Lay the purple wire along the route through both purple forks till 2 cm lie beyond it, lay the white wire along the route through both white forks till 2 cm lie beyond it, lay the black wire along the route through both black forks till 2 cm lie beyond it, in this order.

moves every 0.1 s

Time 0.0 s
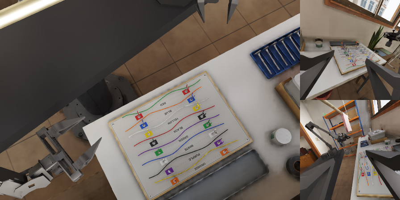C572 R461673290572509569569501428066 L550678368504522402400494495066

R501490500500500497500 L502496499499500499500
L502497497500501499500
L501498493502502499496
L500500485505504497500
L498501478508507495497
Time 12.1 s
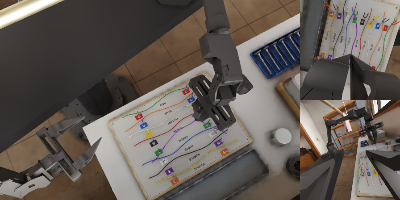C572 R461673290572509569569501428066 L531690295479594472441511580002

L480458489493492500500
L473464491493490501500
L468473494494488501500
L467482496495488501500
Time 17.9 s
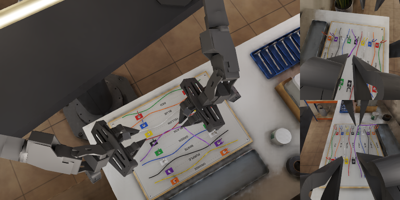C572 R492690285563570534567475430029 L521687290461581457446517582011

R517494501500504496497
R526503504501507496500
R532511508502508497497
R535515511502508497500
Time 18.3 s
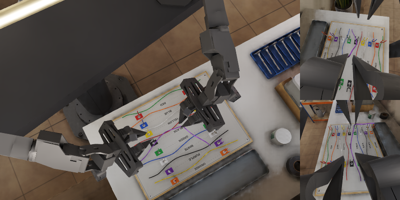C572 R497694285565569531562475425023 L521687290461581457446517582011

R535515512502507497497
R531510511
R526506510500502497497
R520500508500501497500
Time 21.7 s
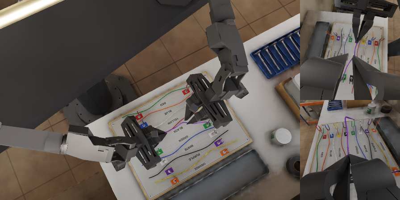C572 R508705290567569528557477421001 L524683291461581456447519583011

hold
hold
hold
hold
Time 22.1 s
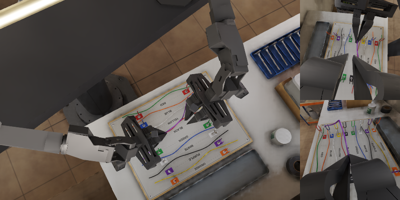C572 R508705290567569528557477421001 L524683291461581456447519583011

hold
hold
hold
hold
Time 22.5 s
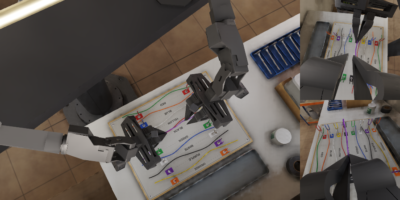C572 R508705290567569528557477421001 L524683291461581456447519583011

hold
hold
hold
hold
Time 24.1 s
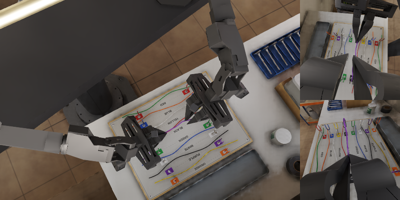C572 R508705290567569528557477421001 L524682291461581456447519583011

hold
hold
hold
hold
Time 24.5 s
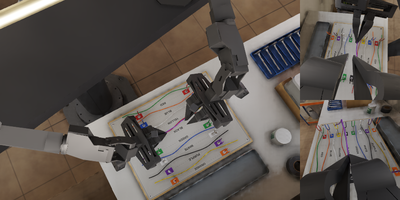C572 R508705290567569528557477421001 L524682291461581456447519583011

hold
hold
hold
hold
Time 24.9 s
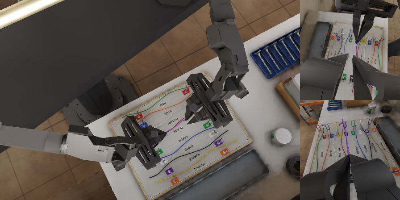C572 R508705290567569528557477421001 L524682291461581456447519583011

hold
hold
hold
hold
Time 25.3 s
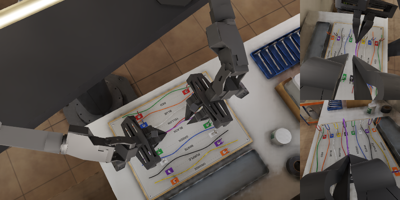C572 R508705290567569528557477421001 L524682291461581456447519583011

hold
hold
L503476497
hold
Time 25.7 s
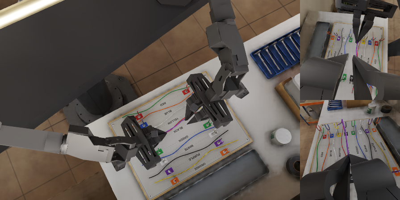C572 R508705290567569528557477421001 L524682291461581456447519583011

hold
hold
hold
hold
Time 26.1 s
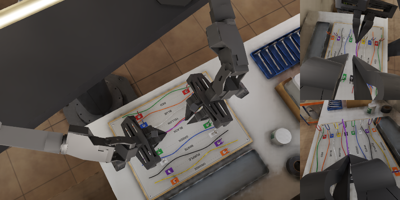C572 R508705290567569528557477421001 L524682291461581456447519583011

hold
hold
hold
hold
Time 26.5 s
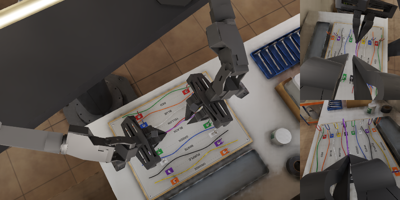C572 R508705290567569528557477421001 L524682291461581456447519583011

hold
hold
R504484502499500499500 L500479499495499498500
R504482502498501501500 L497481501494497496503
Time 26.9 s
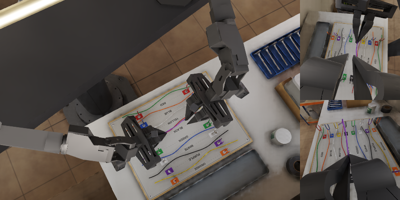C572 R508705290566569528557477421001 L524682291461581456447519582011

R505478502496502505500 L496481504493496493500
R506476502493503508500 L495481508492495490500
R506475501491503510500 L494481510491495487500
R505474500489503511500 L495483511490495486504
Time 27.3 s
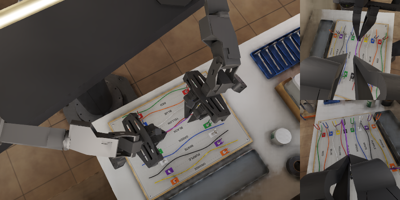C572 R508703289559577522556480420001 L524682293471582451444527579014

R505473498489504512500 L495486510490494486500
R504473497489504511500 L495488509490494487500
R504476497491503508500 L495488507491495489500
R502479498494502505500 L495487505492497492500
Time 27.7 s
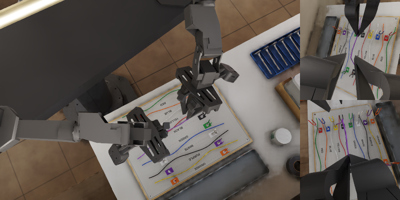C572 R509699288547587511556480420001 L523684296486582445444539573018

R501483500 L496485502494498495500
L497484501495499497500
R502484501
L498482499
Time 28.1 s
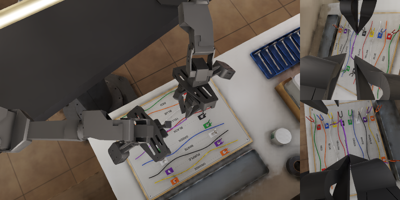C572 R509699288544590508556480420001 L523684297491582443445543571018

hold
hold
hold
hold
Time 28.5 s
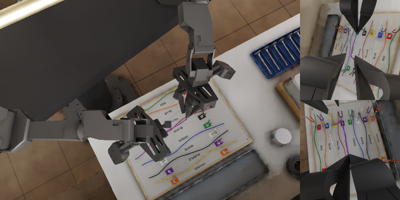C572 R509698288544590508556480420001 L523684297491582443445543571018

hold
hold
hold
hold
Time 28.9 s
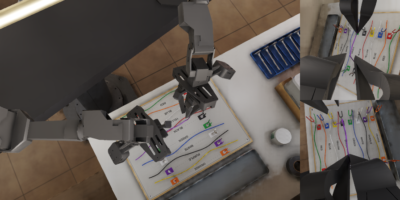C572 R509698288544590508556480420001 L523684297491582443445543571018

hold
hold
R503480499501499494500 L499481498495500502500
R501475497501498492500 L501480498493500503500
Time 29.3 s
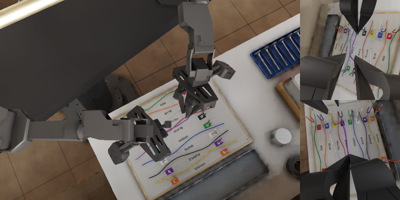C572 R509698288544589508556479420001 L523684297491582443445543571018

R498473494503497490500 L503479497491500507500
R496460491504498486500 L506479497489499511500
R493461489505499485500 L507478496488498515500
R492466489506499485500 L507478495487498517500
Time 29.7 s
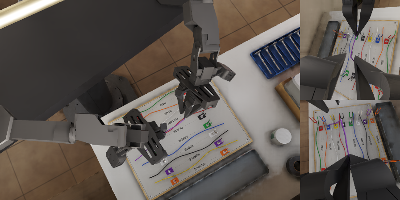C572 R507698287549586513558479421001 L523683296482576438442542569018

R492467491506499485500 L504483496488498519500
R493467492506499485500 L502490496490498520503
R493466492506499486500 L502492496491497520500
R494466492506499486500 L502492496490497520500
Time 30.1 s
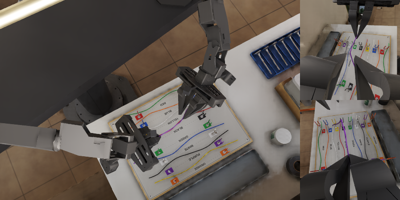C572 R504697285558579519557478421001 L523682295468565431434537565018

R494467491506499486500 L503492495490498520500
R493467491506499485500 L504489495489497520500
R493468491506500486500 L504488494489497520500
R494468491506500486500 L505488495489497519500
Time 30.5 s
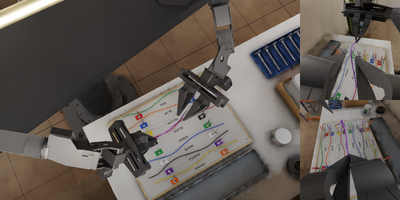C572 R501695283565572526557477421001 L523681294457550425426529561021

R495469492505501488500 L504489496491498516500
R497470494504501490500 L504490497493498512500
R499472495503501492500 L504491497495498508500
hold
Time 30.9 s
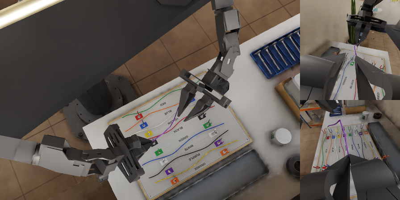C572 R499693281569566529556477420001 L524679293452538421422523558021

hold
hold
hold
L498496498500497502500
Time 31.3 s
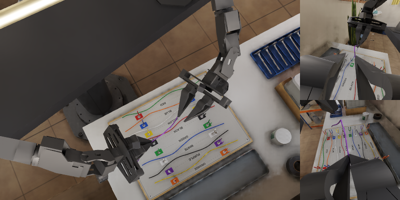C572 R499693282569565530556477420001 L524679293452536420421522557021

L494498496501495504497
L488501493503492506500
L482503490504490508500
L481500486502491507500
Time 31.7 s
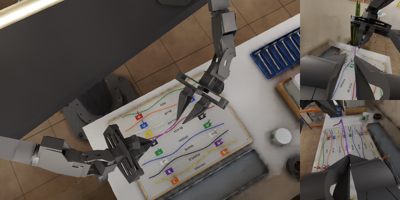C572 R499693282570565530556477420001 L522681291456537418416516552018

L483497483500493505500
L489494485
L493491486498498502497
L496488489497499501500
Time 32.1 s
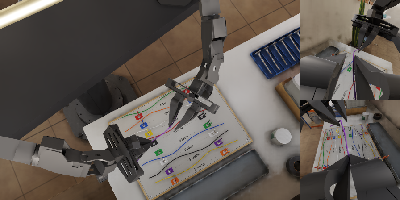C572 R499693282570565530556477420001 L518683288460537416413511547015

L498488492
hold
L498488495497500500497
hold
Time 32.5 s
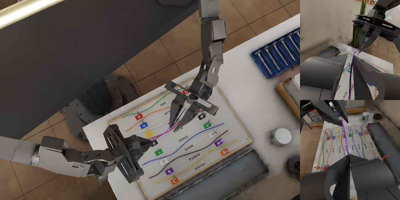C572 R499693282570565530556477420001 L518683287460537416412511547012

L498487496497500500497
hold
L497487496497500500497
hold
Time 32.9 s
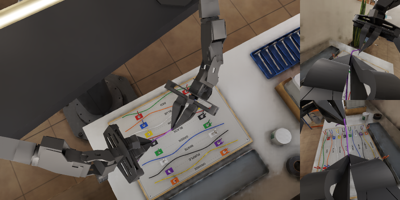C572 R499693282570565530556477420001 L518683287460537416412511546001

L498487496
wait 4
L498479496497501498500
L499473497497502495500
L498469496499503492500
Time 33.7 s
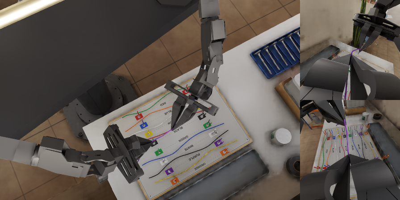C572 R499693281570565530556477420001 L518684287460539417412511547001

R502474498 L497466496501504489500
L496465495502505486500
L497468495503506484500
L495476496506507484500
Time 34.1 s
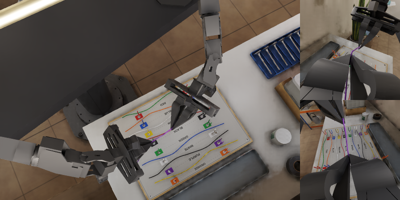C572 R499693281570565530555477420001 L517681287462550422416516551001

L493483496508508484500
L492484497508509484500
L492485496508509483500
L494487496509508483500
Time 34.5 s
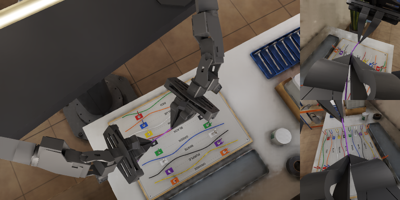C572 R499693281570565530555477420001 L516680287465565432423521560001

L494487496509508483500
L494487497509508483500
L494487497509508484500
L495487497510507484500
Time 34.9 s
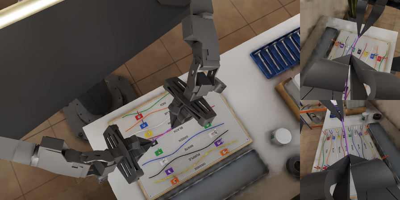C572 R499693281570565530555477420001 L514680287472579445432525569001

L496487497510507484500
L496487497510507483500
L497488497510507483500
L498488497510506483500
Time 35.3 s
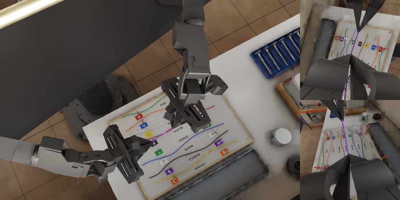C572 R499693281570565530555477420001 L513680287483590459442525578001

L498488497510506483500
L499488497509507483500
L499488497508508484500
L499488497506507487500
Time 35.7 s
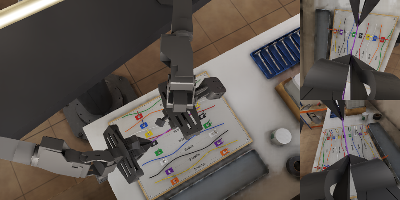C572 R499693281570565530555477420001 L513680287497596472452523585001

L500488497504505490500
hold
hold
hold
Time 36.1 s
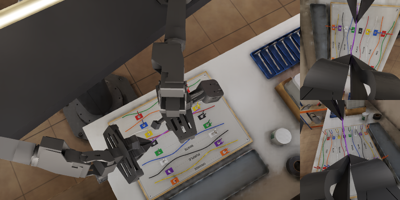C572 R499693281570565530555477420001 L513680287504598478457521588001

hold
hold
L502485500497501500500
L505482503
L506483505498501500500
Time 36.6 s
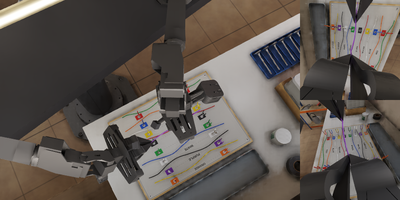C572 R499693281570565530555477420001 L513681288504598479458521589001

L507484506499501499500
L505492505500502497500
L504503505502502495500
L502508506503502493500
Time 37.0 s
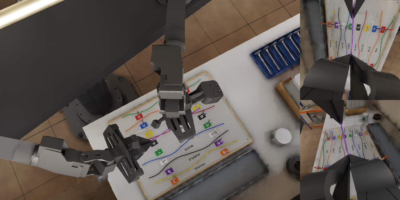C572 R499693282570565530556477420001 L513684289507598483460518590001

L501509505503502493500
L501508503502501494500
L500504501500500496500
L501490498496498500500
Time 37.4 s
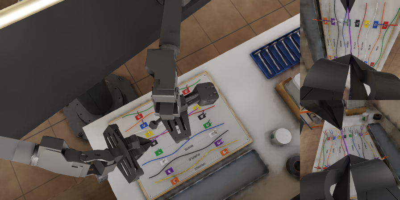C572 R499693282570565530556477420001 L513688290512598486462518591001

L502476496493497504500
L502464493490496507500
L501456490488496508500
L501453490487497508500
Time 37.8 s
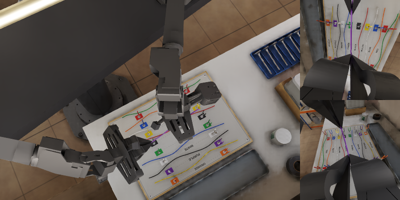C572 R499693281570565530555477420001 L514685289507598482458519589001

L500456490488498506513
hold
hold
hold
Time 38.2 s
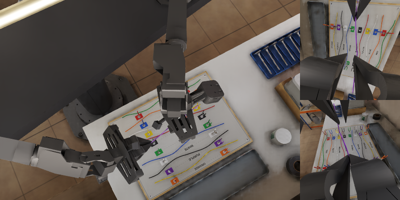C572 R499693281570565530555477420001 L513682288503598479457521588014

L501471497493499501500
hold
hold
hold
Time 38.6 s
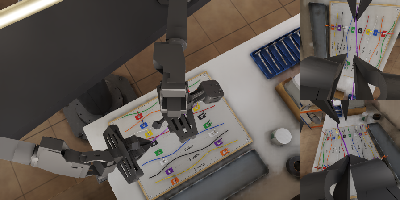C572 R499693281570565530555477420001 L513682287503597478457521588014

hold
hold
hold
hold
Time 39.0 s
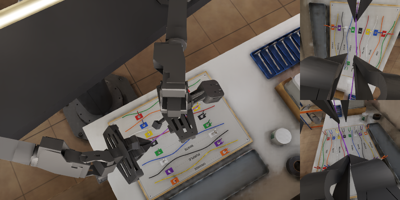C572 R499693281570565530555477420001 L513682287503597478457521588014

hold
hold
hold
hold
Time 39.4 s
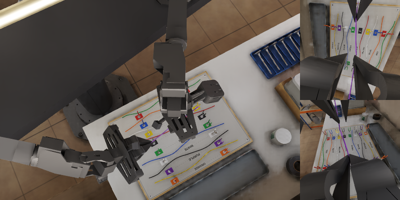C572 R499693281570565530555477420001 L513682287503597478457521588014

hold
hold
hold
hold
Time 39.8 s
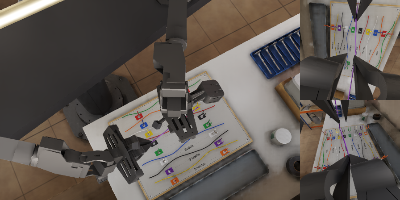C572 R499693281570565530555477420001 L513681287503597478457521588014

hold
hold
hold
hold
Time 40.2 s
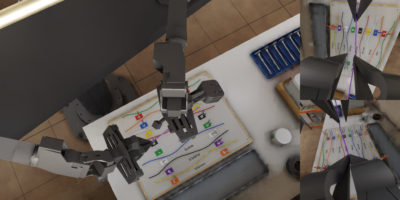C572 R499693281570565530555477420001 L513681287503597478457521588014

hold
hold
hold
hold
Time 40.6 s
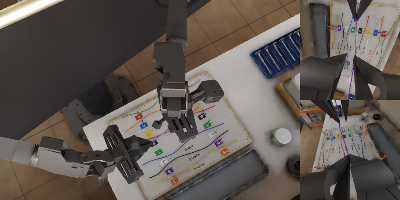C572 R499693281570565530555477420001 L513681287503597478457521588014

hold
L499480501494501498500
L496485503494502496500
L495487507492504493500
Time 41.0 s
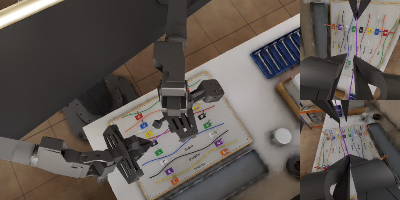C572 R499693281570565530555477420001 L514682288506597477458523588014

L493486508489505490500
L493483508486505489500
L495482508484505488500
L497482508484505487500
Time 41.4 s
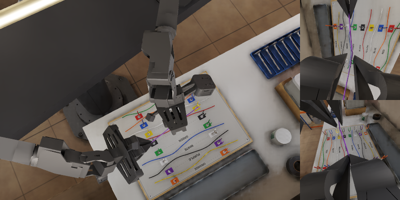C572 R499693281570565530555477420001 L512684290516593467466536587014

L498482508484505487500
L497483508484506487500
L497483507484506487500
L496483507485506487500
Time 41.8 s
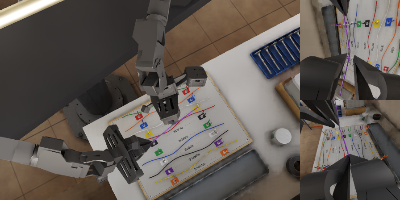C572 R499693281570565530555477420001 L512685293527585455476551582014

L497485506486506488500
L498493503489505490500
L501501499492504492500
L506500492493502495500
